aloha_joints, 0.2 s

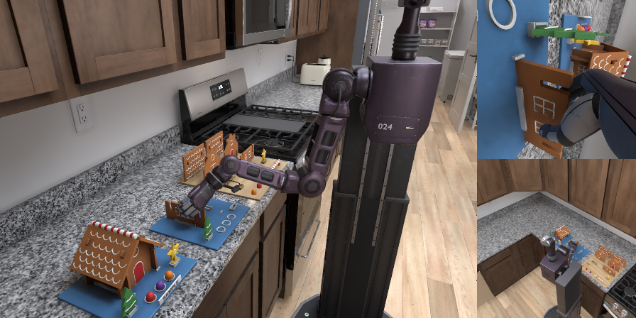R joints 6 6 76 102 21 -63 -99, 246 -596 974, -9 -75 -66, 99 1 -14, 28, tips 13 19 104, 18 60 105, 4 60 105, -11 60 102, -23 62 92. Torso joints 844. Base. Camera 1054 -219 1544, -88 -23 -41, -24 97 -1
[0.100, 0.109, 1.318, 1.784, 0.366, -1.098, -1.733, 0.35, 0.013, 0.019, 0.104, 0.018, 0.060, 0.105, 0.004, 0.060, 0.105, -0.011, 0.060, 0.102, -0.023, 0.062, 0.092, 0.844, 0.000, 0.000, 0.000]

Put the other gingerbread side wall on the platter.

[0.103, 0.101, 1.311, 1.837, 0.349, -1.139, -1.709, 0.35, 0.013, 0.019, 0.104, 0.018, 0.060, 0.105, 0.004, 0.060, 0.105, -0.011, 0.059, 0.102, -0.023, 0.062, 0.092, 0.844, 0.000, 0.000, 0.000]
